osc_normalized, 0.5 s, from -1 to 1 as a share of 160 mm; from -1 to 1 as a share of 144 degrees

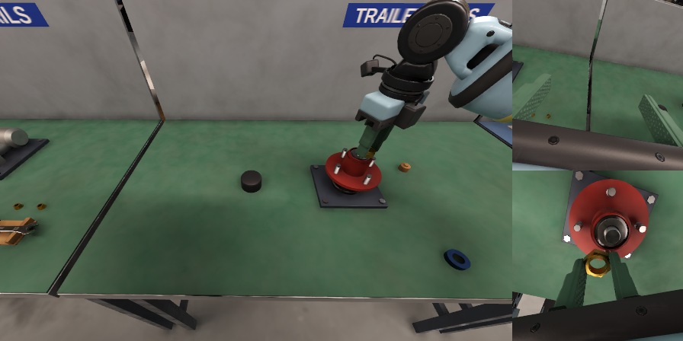R 541 -232 163, 2 1 -100, 50 -87 0, 29. L 330 445 390, 92 -9 -38, -9 -100 2, 110. Base. Camera 207 2 428, 70 1 -71, 2 -100 0

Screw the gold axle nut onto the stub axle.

[0.187, -0.066, -0.035, 0.000, 0.003, -0.004, 1.00, 0.000, 0.000, 0.000, 0.000, 0.000, 0.000, -1.00, 0.000, 0.000, 0.000]
